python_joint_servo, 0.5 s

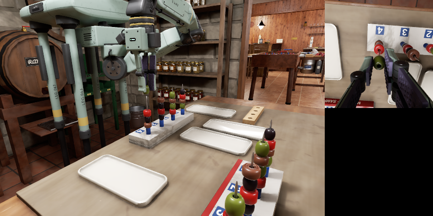R joints -27 112 70 108 62 101 88, 579 -229 190, 0 0 -100, -7 100 0, 18. Torso joints 607. Base. Camera 942 -661 291, -55 78 -29, 82 57 -3
arm.servo_j([-0.472, 1.959, 1.222, 1.886, 1.085, 1.756, 1.543])
arm.gripper.move(0.018)
torso.move(0.607)
base.move(0.000, 0.000, 0.000)

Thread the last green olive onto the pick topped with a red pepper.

arm.servo_j([-0.479, 1.918, 1.270, 1.943, 1.135, 1.708, 1.525])
arm.gripper.move(0.016)
